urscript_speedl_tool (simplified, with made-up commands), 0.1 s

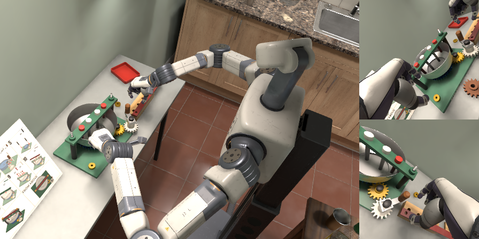R -10 1059 1052, -2 100 1, -91 -3 41, 28, tips 15 16 124, 15 75 125, 6 44 74, -10 41 66, -21 39 59. L -116 1028 744, -14 97 22, 53 26 -80, 29, tips 15 -16 124, 15 -77 125, 6 -43 74, -10 -40 66, -22 -39 60. Base. Camera 1227, 13 74 66, 99 -17 0

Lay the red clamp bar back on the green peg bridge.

right: speedl(in_tool([-0.209, -0.029, 0.103, -0.04, -0.02, -0.03]), a=5)
right: rq_move(218)
right: set_thumb([0.000, 0.000, 0.000])
right: set_index([0.000, 0.000, 0.000])
right: set_middle([0.000, 0.000, 0.000])
right: set_ring([0.000, 0.000, 0.000])
right: set_little([0.000, 0.000, 0.000])
left: speedl(in_tool([0.000, 0.000, 0.000, 0.00, 0.00, 0.00]), a=5)
left: rq_move(207)
left: set_thumb([0.000, -0.020, -0.001])
left: set_index([0.000, 0.000, 0.000])
left: set_middle([0.000, 0.000, 0.000])
left: set_ring([0.000, 0.000, 0.000])
left: set_little([0.000, 0.000, 0.000])
set_base([0.000, 0.000, 0.00])
